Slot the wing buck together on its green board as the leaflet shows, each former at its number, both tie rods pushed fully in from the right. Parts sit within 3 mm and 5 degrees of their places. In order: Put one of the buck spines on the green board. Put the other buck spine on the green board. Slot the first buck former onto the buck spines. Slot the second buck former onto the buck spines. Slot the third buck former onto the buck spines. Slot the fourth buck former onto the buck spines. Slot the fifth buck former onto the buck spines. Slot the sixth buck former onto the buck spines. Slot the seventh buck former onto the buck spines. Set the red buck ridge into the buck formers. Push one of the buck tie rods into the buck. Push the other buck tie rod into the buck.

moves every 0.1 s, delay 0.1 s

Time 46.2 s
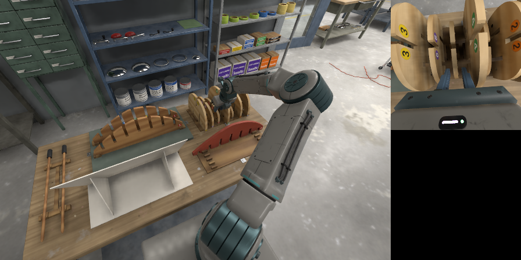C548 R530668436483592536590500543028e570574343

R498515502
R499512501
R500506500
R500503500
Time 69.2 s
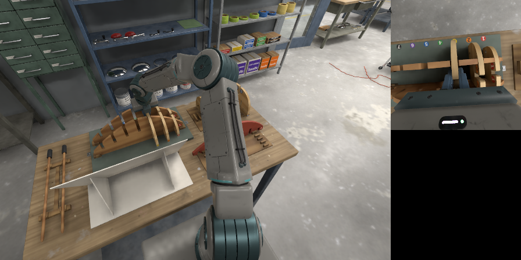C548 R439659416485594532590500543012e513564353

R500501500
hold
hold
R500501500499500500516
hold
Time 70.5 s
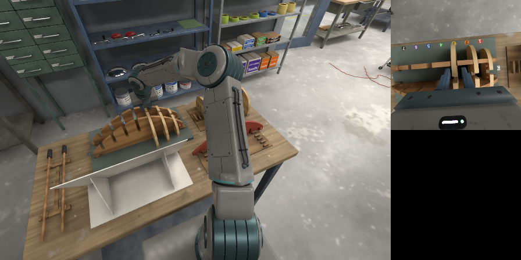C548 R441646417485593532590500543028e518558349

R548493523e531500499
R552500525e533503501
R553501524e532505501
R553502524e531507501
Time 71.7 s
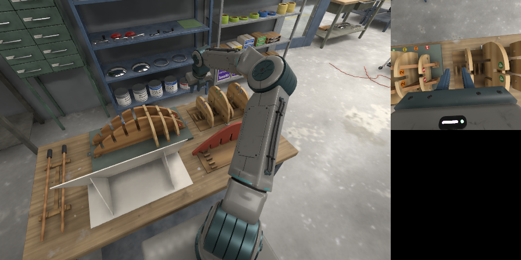C548 R505644447484594532590500543028e553571351

R551502524e514522507
R550502524e512524508
R543505520
R531510514
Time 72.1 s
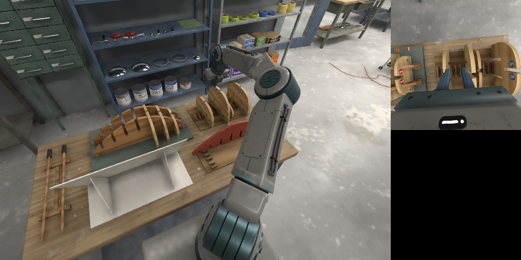C548 R526645457484594532590500543028e558580354

R516509508
R506505503
hold
hold
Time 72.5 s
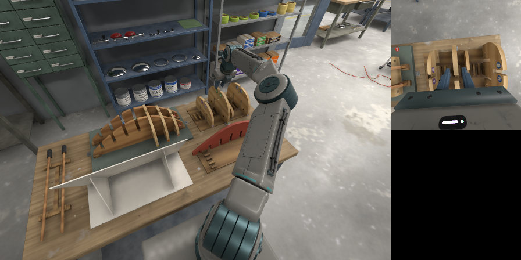C548 R532648460485593532590500543028e559583355

hold
R499509500
R499518500
R499522500
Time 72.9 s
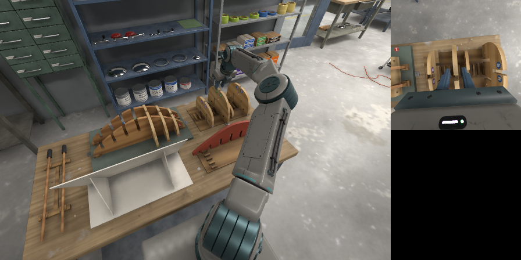C548 R532650460485593532590500543028e559584355

R499520501
R499517500
R499514500
R500509500
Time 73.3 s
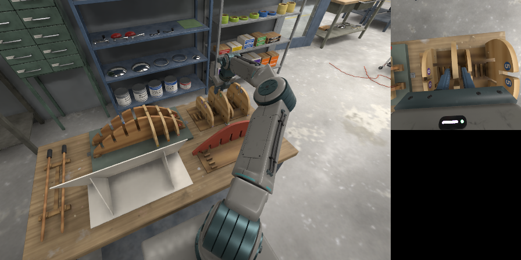C548 R532658460485593532590500543028e559587356

hold
hold
R500499500500500500472
hold
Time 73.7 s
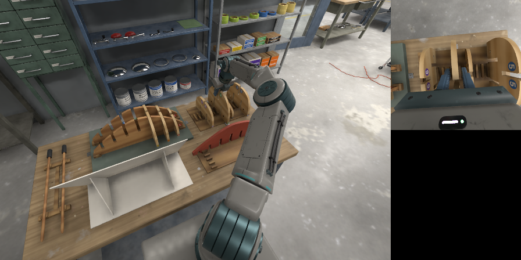C548 R532660460485593532590500543028e559587357

hold
hold
R500498500
R500490500
R500480500
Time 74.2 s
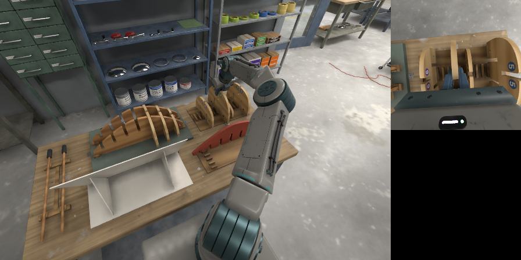C548 R532659460485594532590500543012e559587356

R500467499
R499458498e497485496
R494450497e494481495
R488450494e491478494
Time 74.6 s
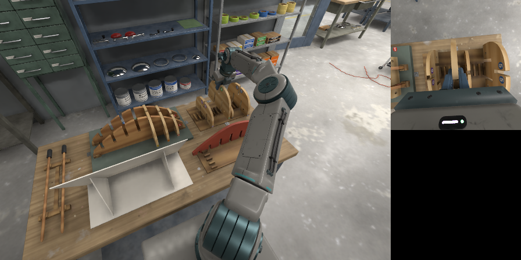C548 R531645460485594532590500543012e557581354

R474458488e490474491
R461470481e490472489
R453479478e489473489
R451484477e487476490
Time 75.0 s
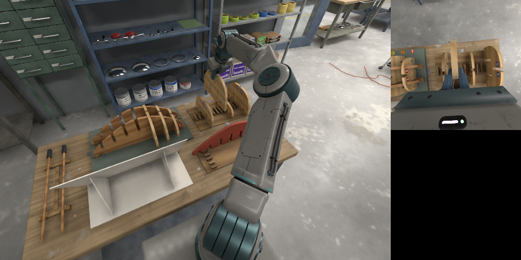C548 R519630454485593532590500543012e553569350

R451487476e485479492
R451487476e483480492
R450487476e481481493
R450487477e479482494
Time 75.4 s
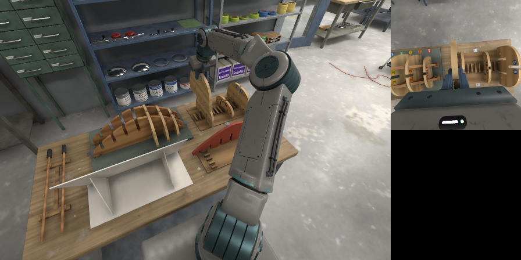C548 R499624444485593532590500543012e546561346

R450488477e478484495
R451488476e477486495
R451489476e476488495
R450489476e475490496
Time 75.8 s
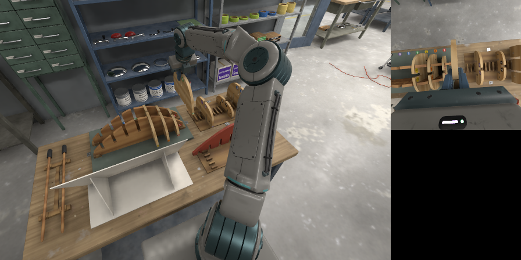C548 R478619434485593532590500543012e537555344

R450491477e474492498
R450491476e473493498
R450492476e472495498
R449492476e470496498
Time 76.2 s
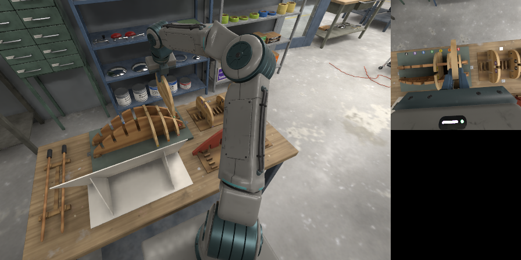C548 R457616425485594532590500543012e526552343

R450493476e469497499
R450494476e470499499
R452495477e469502500
R457498480
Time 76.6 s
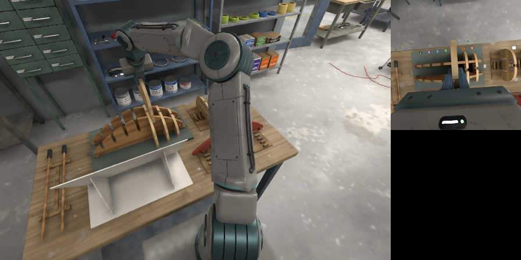C548 R436613415485594532590500543012e513551342

R472507487
R488515494
R498513499
hold
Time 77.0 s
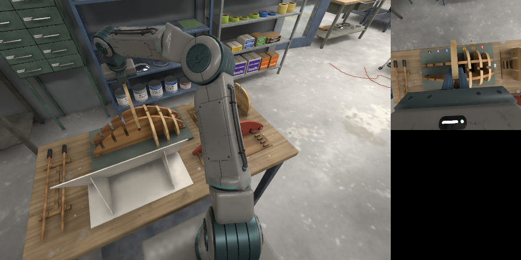C548 R426617410485593532590500543012e508553343

hold
hold
hold
hold
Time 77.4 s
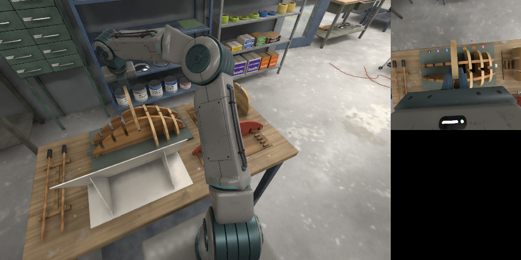C548 R425618410485594532590500543012e508553343

R501506499
R501514500
R501522500
R500526500
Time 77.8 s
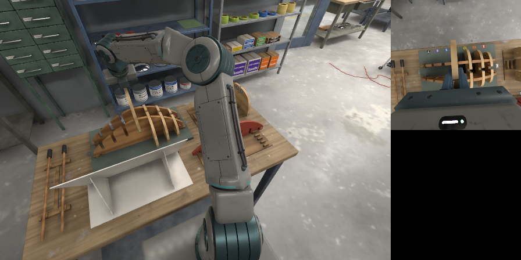C548 R426623410485593532590500543012e508554344

R500528500e500509509
R500528500499500500500
R501525500
R500520499
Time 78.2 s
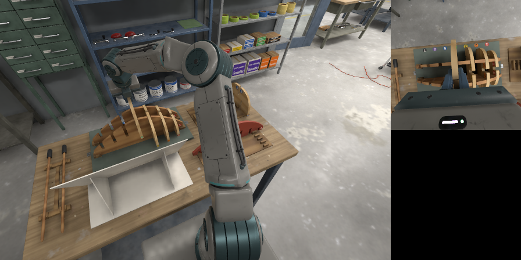C548 R426635410485594531590501543012e507557347

R500516499
R501515500
R501518500
R500521499
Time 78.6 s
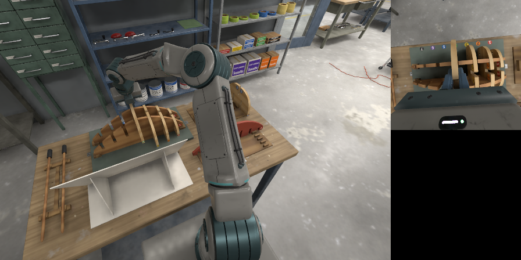C548 R426642410484594531590501543012e507559348

R500524499
R500524500e497510507
R501523500e498511507
R501520500e497509506
